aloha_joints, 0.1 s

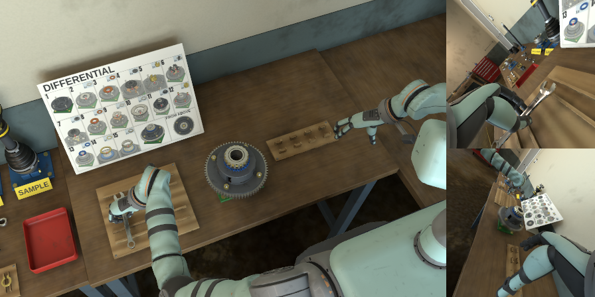R joints 57 76 -63 131 83 -54 33, 379 -159 216, 0 0 -100, 58 82 0, 81, tips 13 -8 104, 18 86 105, 4 86 105. L joints 23 35 -11 79 35 -116 131, 474 478 48, 3 7 -100, -8 -99 -7, 10, tips 13 -28 104, 18 -50 105, 3 -50 105. Torso joints 328. Base. Camera -74 382 1180, 49 -18 -85, -37 -93 -1
[0.400, 0.611, -0.192, 1.373, 0.610, -2.024, 2.282, 0.12, 0.013, -0.028, 0.104, 0.018, -0.050, 0.105, 0.003, -0.050, 0.105, 0.989, 1.327, -1.096, 2.292, 1.454, -0.943, 0.568, 1.00, 0.013, -0.008, 0.104, 0.018, 0.086, 0.105, 0.004, 0.086, 0.105, 0.328, 0.000, 0.000, 0.000]

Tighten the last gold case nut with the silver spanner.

[0.353, 0.634, -0.181, 1.508, 0.641, -2.054, 2.223, 0.00, 0.014, -0.035, 0.102, 0.017, -0.046, 0.104, 0.003, -0.048, 0.104, 0.988, 1.327, -1.097, 2.293, 1.451, -0.943, 0.569, 0.99, 0.013, -0.007, 0.105, 0.018, 0.086, 0.105, 0.004, 0.087, 0.105, 0.328, 0.000, 0.000, 0.000]
